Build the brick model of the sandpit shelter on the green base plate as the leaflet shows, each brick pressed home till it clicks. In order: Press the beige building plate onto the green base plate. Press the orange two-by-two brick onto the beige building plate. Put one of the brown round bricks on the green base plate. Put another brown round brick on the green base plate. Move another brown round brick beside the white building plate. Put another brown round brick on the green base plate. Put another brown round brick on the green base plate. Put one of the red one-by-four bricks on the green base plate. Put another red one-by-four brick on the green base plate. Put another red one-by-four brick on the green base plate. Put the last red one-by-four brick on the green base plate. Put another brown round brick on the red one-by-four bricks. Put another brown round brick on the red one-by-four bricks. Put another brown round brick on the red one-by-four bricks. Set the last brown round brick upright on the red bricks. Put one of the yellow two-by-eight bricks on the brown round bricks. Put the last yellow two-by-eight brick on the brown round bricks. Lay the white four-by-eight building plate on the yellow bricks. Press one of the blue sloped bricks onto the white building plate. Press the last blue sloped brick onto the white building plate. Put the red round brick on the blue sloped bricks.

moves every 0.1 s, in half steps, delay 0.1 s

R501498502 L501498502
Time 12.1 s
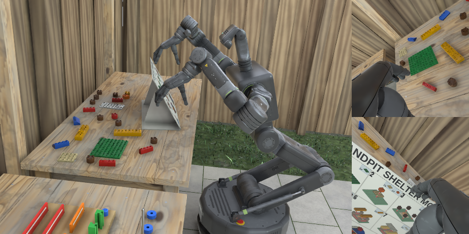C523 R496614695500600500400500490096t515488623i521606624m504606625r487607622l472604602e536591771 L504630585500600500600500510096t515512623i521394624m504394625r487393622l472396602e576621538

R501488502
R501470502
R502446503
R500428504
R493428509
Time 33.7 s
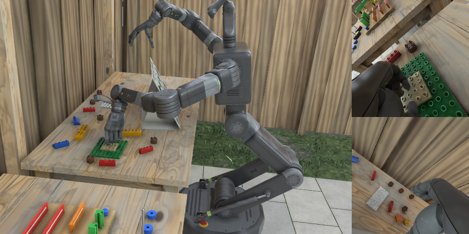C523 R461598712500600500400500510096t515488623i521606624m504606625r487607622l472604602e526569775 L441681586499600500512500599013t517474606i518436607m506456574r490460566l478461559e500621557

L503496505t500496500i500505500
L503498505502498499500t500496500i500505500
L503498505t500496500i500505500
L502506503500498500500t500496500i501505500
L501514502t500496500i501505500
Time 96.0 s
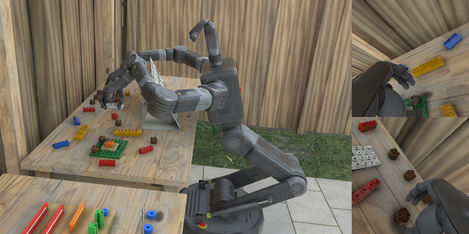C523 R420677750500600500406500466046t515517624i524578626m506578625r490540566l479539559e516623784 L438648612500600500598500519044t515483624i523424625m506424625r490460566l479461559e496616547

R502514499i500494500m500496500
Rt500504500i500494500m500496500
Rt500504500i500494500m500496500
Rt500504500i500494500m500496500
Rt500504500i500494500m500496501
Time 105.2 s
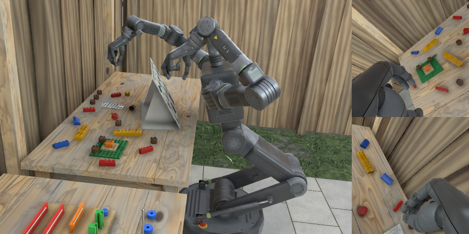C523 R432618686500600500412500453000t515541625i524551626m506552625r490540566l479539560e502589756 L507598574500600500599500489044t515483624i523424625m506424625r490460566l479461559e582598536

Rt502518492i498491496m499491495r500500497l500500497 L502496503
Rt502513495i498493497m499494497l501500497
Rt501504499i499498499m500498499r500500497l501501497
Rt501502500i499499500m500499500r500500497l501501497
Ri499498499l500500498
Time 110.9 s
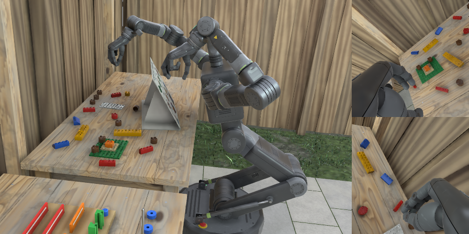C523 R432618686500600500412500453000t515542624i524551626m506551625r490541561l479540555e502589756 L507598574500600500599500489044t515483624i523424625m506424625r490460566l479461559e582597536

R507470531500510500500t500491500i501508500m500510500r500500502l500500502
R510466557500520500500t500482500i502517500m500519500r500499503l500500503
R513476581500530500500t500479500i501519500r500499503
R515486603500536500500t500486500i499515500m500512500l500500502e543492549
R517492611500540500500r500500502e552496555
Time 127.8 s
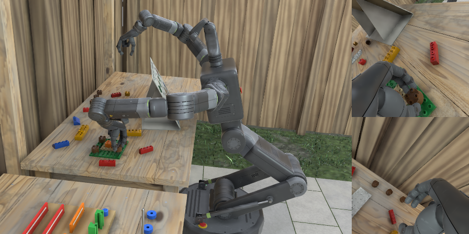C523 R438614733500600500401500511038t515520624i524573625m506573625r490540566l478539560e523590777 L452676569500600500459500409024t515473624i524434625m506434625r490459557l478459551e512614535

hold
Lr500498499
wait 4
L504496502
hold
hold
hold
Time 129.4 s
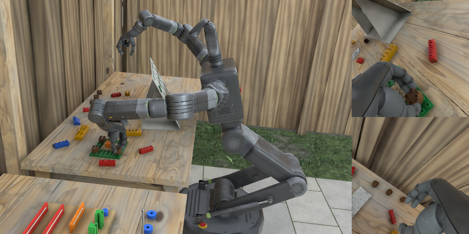C523 R438614733500600500401500511038t515520624i524573625m506573625r490540566l478539560e523590777 L452678568501600500459500409024t515473624i524434625m506434625r490457556l478458551e511614536

L501510502
L501514502
L503520501
L503524501
hold
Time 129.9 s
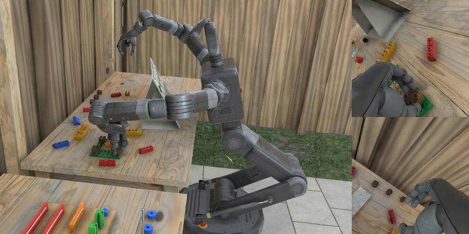C523 R438614733500600500401500511038t515520624i524573625m506573625r490540566l478539560e523590777 L452680568500600500459500409024t515474624i524435625m506435624r490457556l478458551e511615536

hold
hold
L502508499t501488497i499506499m500505499
L502502499t499500500i500501500m500501500
L503500501t500501500i500499500m500499500
L503496501t500501500i500499500m500498500
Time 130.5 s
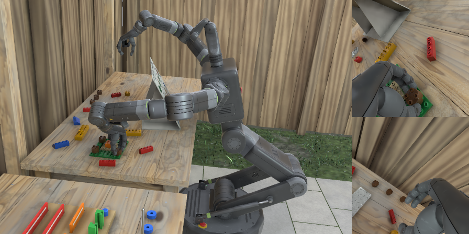C523 R438614733500600500401500511038t515520624i524573625m506573625r490540566l478539560e522590777 L451680569501600499459500409025t515475624i524434625m506435624r490457556l478458551e511615536

L503486501t500502500i500498500m500498500
L504472500500498500500t500502500i500498500m500497500
L512456505500490500500t500507500i500492500m500492500r500502504l500501503
L521450508500480500500t500506500m500493501
L530456512501470502500m500495501r500502507l501502506
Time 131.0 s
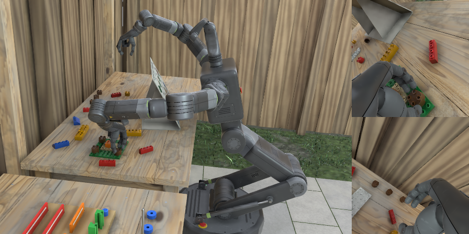C523 R438614733500600500401500511038t515520624i524573625m506573625r490540566l478539560e523590777 L452676569501600499461500408034t515479624i524430625m506429624r490457557l478459551e513614535

L536466514501462502500i500498500r500500504l500501504
L540476516500458500500m500499500r500500504l500500502
L540482516500458500500l500500502
L540488516500458500500r500500502
L540490516500458500500
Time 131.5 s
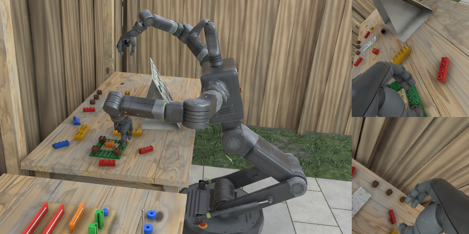C523 R438614733500600500401500511038t515520624i524573625m506573625r490540566l478539560e523590777 L460668572500600500490500400044t515483624i524424625m506424625r490459564l478460557e528619528

L540492516502458499500r500501501l501500501
L540494516500458500500l501500501
L540496516500458500500r500501501
L540498516500458500500
L538500517500458500500e556546500
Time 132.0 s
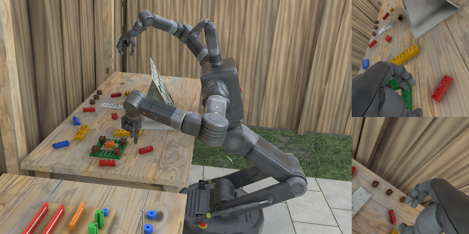C523 R438614733500600500401500511038t515520624i524573625m506573625r490540566l478539560e523590777 L469667575500600500525500403044t515483624i524424625m506424625r490460566l479461559e543632525

L537502515500460500500
L537506515500462500500
L533508513500466500500
L528510511500472500500
L518512508500480500500
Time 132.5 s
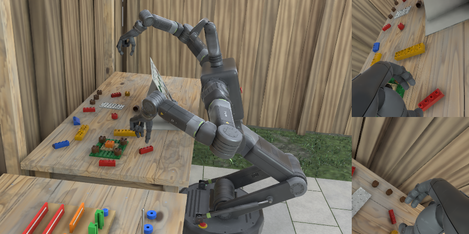C523 R438614733500600500401500511038t515520624i524573625m506573625r490540566l478539560e523590777 L478668579500600500556500417044t515483624i524424625m506424625r490460566l479461559e555643526

L510508506
hold
hold
L503498501500500500500
hold
L503510501t500495500i500504500m500504500
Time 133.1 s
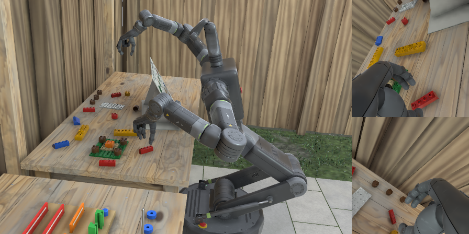C523 R438614733500600500401500511038t515520624i524573625m506573625r490540566l478539560e523590777 L480670580500600500563500422044t515483624i524424625m506424625r490460566l479461559e559645526

L502528499
L502542499t500495500i500504500m500504500
L502544499t500496500i500504500m500504500
L501534502t500496500i500504500m500504500
L501520502t500496500i500504500m500504500
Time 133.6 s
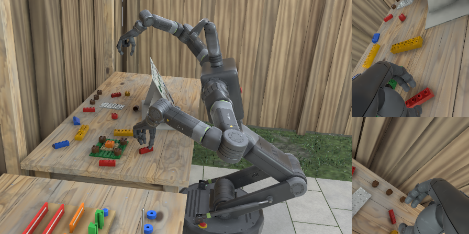C523 R438614733500600500401500511038t515520624i524573625m506573625r490540566l478539560e523590777 L480677579500600500563500422033t515477624i524429625m506429625r490460566l479461559e561647527

L501508502t500496500i500504500m500504500
L502502499t500496500i500504500m500504500
Lt500496500i500504500m500504500
Lt500496500i500504500m501504500
Lt500496500i500504500m501504500
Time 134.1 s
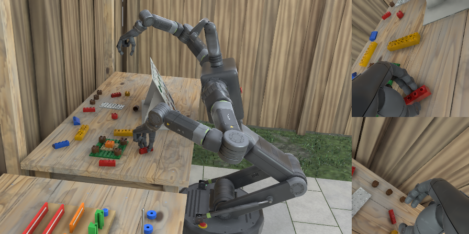C523 R438614733500600500401500511038t515520624i524573625m506573625r490540566l478539560e523590777 L480680579500600500563500422021t515471624i524436625m506436625r490460566l479461559e562647527

Lt500496500i500505500m500504500
Lt499496500i500505500m500505500
Lt499500500i500501500m500502500
Lt501491497i499503498m500503498r500500499
Lt502482494i498507497m499506496r500500497l500500498
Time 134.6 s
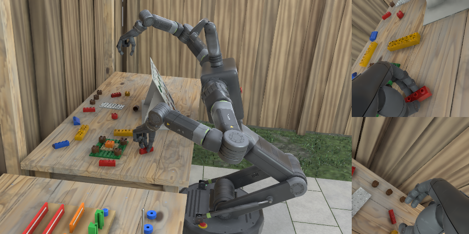C523 R438614733500600500401500511038t515520624i524573625m506573625r490540566l478539560e523590777 L480680579500600500563500422013t515469625i524441626m507441626r490460566l479461559e562647527

L501488502t503476491i498510496m499509495e496490498
L501470502t502478492m499510496r500500497l501500497
L486452504500494500500i498511496r500500497
L464442505500484500500r500500497l501500498
L436442505500474500500r500500497l500500498
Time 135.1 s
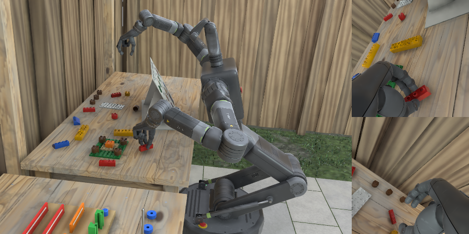C523 R438614733500600500401500511038t515520624i524573625m506573625r490540566l478539560e523589777 L479676580500600500564500423010t515466624i524441625m506441625r491460562l479461556e560646527

L418452507500466500500
L409464507500462500500r500500497l500500498
L407474508500462500500
L406482507501462502500
L406488507499462503500r499499499l500499499
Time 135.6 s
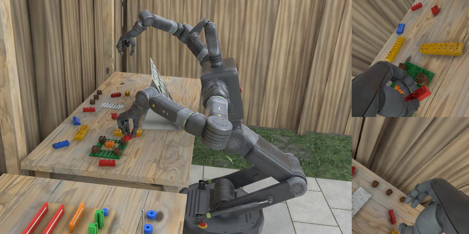C523 R438614733500600500401500511038t515520624i524573625m506573625r490540566l478539560e523589777 L460666581501600500582499443010t515466624i524441625m506441625r491460558l479460553e543631525

L406496507499462503500
L407500508498462501500e419440525
L407508508500460500500r500498499l500499499e419448532
L405516508501460502500e416456538
L418530507499466503500
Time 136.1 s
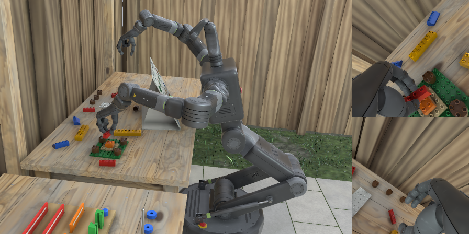C523 R438614733500600500401500511038t515520624i524573625m506573625r490540566l478539560e523590777 L437665583501600500596499471010t515466624i524441625m506441625r490459557l479459552e524616530

L442544504499476503500
L470548501498486501500
L490540499
L499524498
L503510501
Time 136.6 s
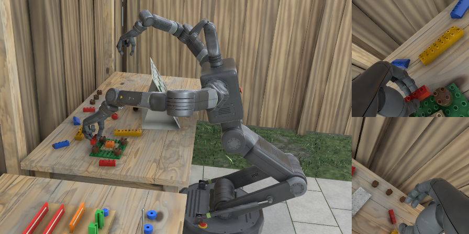C523 R438614733500600500401500511038t515520624i524573625m506573625r490540566l478539560e523590777 L424675584501600500599499489010t515466624i524441625m506441625r490458556l478459551e512611536

hold
hold
hold
L504498500499502503500
L507500500500504504500
L512500500
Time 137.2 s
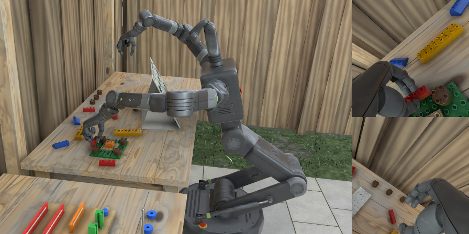C523 R438614733500600500401500511038t515520624i524573625m506573625r490540566l478539560e523590777 L424676584500600500599500489010t515466624i524441625m506441625r490458556l478459551e512612536

L513500499
L513498499
L512498500
L509498499
L504498500
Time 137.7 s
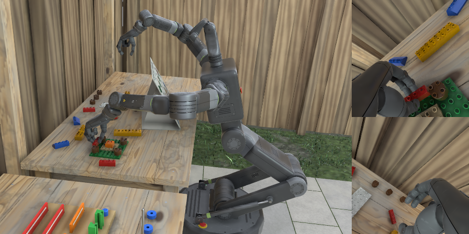C523 R438614733500600500401500511038t515520624i524573625m506573625r490540566l478539560e523590777 L427677583498600500599502487010t515466624i524441625m506441625r490458556l478459551e514613534

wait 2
L503498501
L503500501
L503502501
L501504502
L501506502
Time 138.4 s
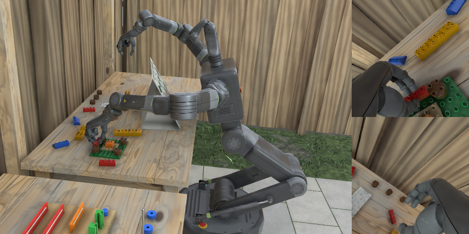C523 R438614733500600500401500511038t515520624i524573625m506573625r490540566l478539560e523590777 L427677583498600500599502487010t515466624i524441625m506441625r490458556l478459551e515613534

L503506501
L503510501
L503516501
L502522499500500500500
L502526499
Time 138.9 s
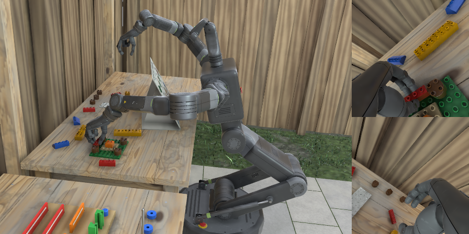C523 R438614733500600500401500511038t515520624i524573625m506573625r490540566l478539560e523590777 L427679583498600500599502487010t515466624i524441625m506441625r490458556l478459551e514613534

hold
L503520498
hold
hold
L503508498t502483494i499507498m500507497r500499499
L503502498t501494498i500503499m500502499r500499500
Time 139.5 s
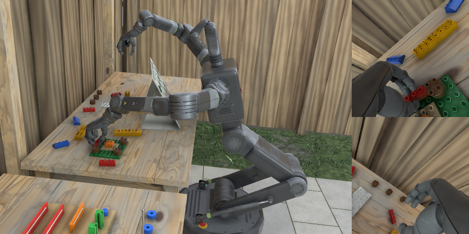C523 R438614733500600500401500511038t515520624i524573625m506573625r490540566l478539560e522590777 L427680584497600500599503487010t515466624i524441625m506441624r490458556l478459551e514614534

L503500498t500501500i500499500m500499500r500501500
L504498500t500501500r500501500
L504486500t500501500i500498500m500498500
L503472498500502500500t500502500i500498500m500498500
L507458491500510500500t500506500i500494500m500494500r500500502l500501501
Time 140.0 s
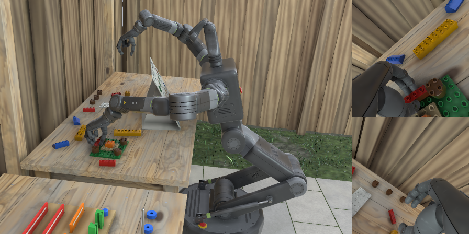C523 R438614733500600500401500511038t515520624i524573625m506573625r490540566l478539560e523590777 L427679583498600500599502487015t515469624i524439625m506439625r490458556l478459551e514614534

L510454482500520500500t500511500i500489500m500489500r500501504l501502503
L516460472500530500500t500509500l500502505
L517468466500538500500m500494500r500501506
L520476463499542498500i500498501m500497501l500500502
L520482463499542498500r500500504l501500502
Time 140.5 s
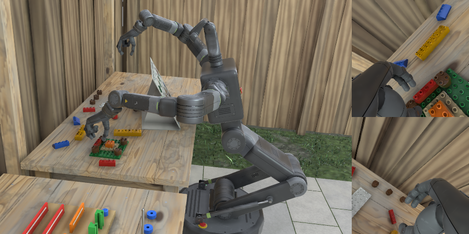C523 R438614733500600500401500511038t515520624i524573625m506573625r490540566l478539560e523590777 L430670578498600500594502466036t515479624i524428625m506428625r491460562l478461556e521615531

L520486463500542500500i500499500
L521488464500542500500r500500502l500500502
L521490464500542500500l500500502
L521492464499542498500
L520494463499542498500
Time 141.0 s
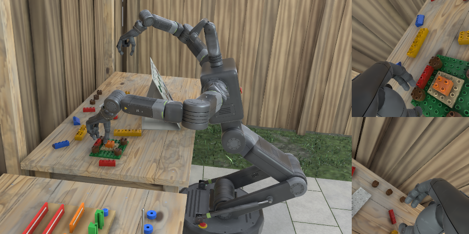C523 R438614733500600500401500511038t515520624i524573625m506573625r490540566l478539560e523590777 L434668569499600501577502436038t515480624i524427625m506427625r491460566l479461559e526618529

L520496463497542499500
L520496463498542501500
L521496464500542500500
L521498464500542500500
L521500464499542498500
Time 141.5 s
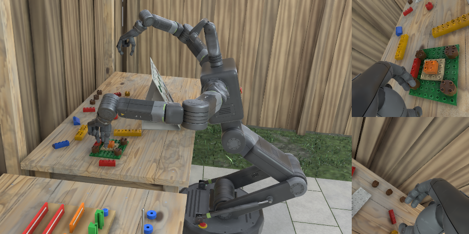C523 R438614733500600500401500511038t515520624i524573625m506573625r490540566l478539560e523590777 L439667559500600501551501414038t515480624i524427625m506427625r491460566l479461559e525618529

L520500463498542501500
L519502465500542500500e473498509
L518506468500540500500e473500509
L518508471499536498500e474500511
Re497498499 L515508477497526499500e480500509
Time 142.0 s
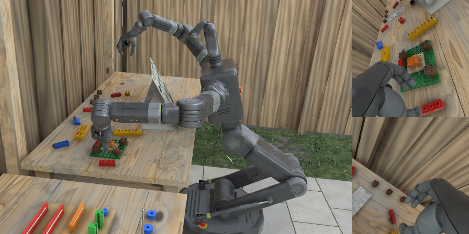C523 R438614733500600500401500511038t515520624i524573625m506573625r490540566l478539560e522590777 L443669551500600501518501402038t515480624i524427625m506427625r491460566l479461559e521618531

L510510482497518499500
L507506491498510501500
hold
hold
hold
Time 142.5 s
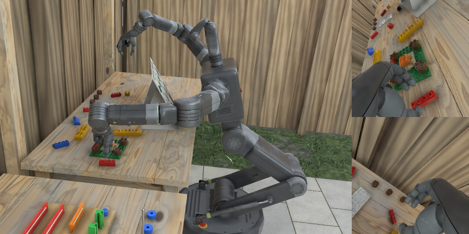C523 R438614733500600500401500511038t515520624i524573625m506573625r490540566l478539560e522590777 L444671547500600500507500400038t515480624i524427625m506427625r491460566l479461559e518618532

L504496502500500500500
L503508501t500495500i500504500m500505500
L503528501
L501544502499500498500i500504500m500505500
L501544502t500496500i500504500m500505500
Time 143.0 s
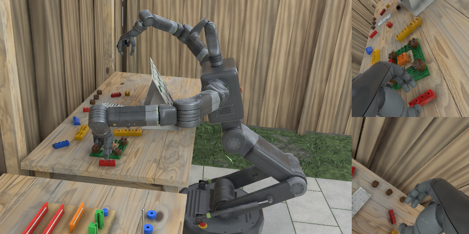C523 R438614733500600500401500511038t515520624i524573625m506573625r490540566l478539560e522590777 L444674547500600500507500400030t515476624i524430625m506431625r491460566l479461559e518619532

L501532502i500504500m500505500
L503518501t500497500i500504500m500505500
L503508501t500496500i500504500m500505500
Lt500496500i500504500m500505500
Lt500496500i500504500m500506500
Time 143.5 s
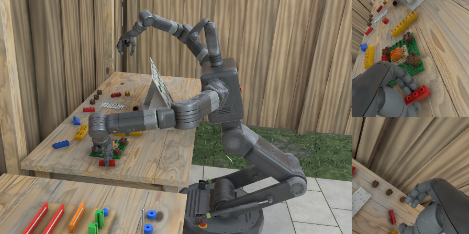C523 R438614733500600500401500511038t515520624i524573625m506573625r490540566l478539560e522590777 L444681547501600500507500400018t515471624i524436625m506439626r491460566l479461559e517620532

Lt500496500i500504500m500506500
Lt500501500i500505500m500501499
Li500505500
Lt500497499i499500500m500503499
Lt501487497i499502499m500507498r500500499l500500499
